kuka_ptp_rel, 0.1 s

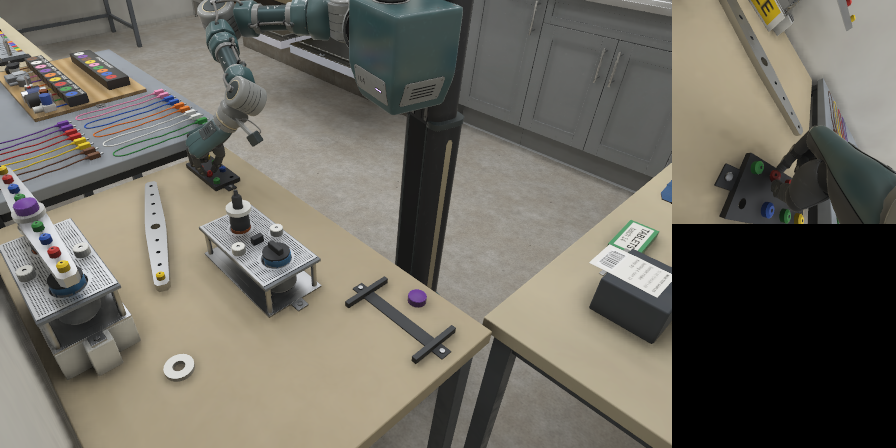R joints 85 44 -107 127 36 -91 80, 470 -140 833, 0 -36 -93, 100 3 -1, 4, tips 15 30 124, 16 55 126, 6 44 68, -10 41 60, -21 40 55. Torso joints 632. Base. Camera 666 937 1458, -36 -71 -60, -89 46 -1

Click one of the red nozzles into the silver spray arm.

PTP_REL {A1 -0.25, A2 2.09, A3 0.90, A4 0.21, A5 0.86, A6 2.95, A7 -0.42}
GRIP(0.0)
SET_middle({middle_x 0.0, middle_y 0.0, middle_z -1.0})
